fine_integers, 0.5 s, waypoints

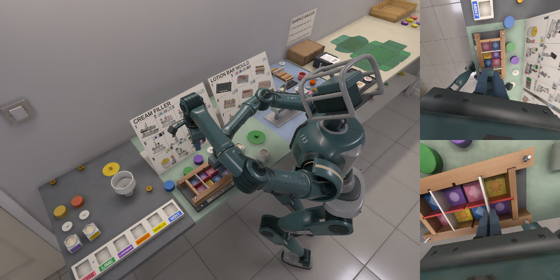R 434 168 70, -1 0 -100, -50 -87 0, 3. L 500 250 309, -1 0 -100, 65 -76 0, 13. Base. Camera 174 832 1056, 29 -62 -73, -93 -37 -5
43426,16813,7017,30331,-8143,-80,293,50043,25038,30949,29452,10881,-120,1293,0,0,0

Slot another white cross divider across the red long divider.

43428,16807,6195,30334,-8142,-79,0,50063,25009,30945,29452,10882,-120,1293,2,2,0
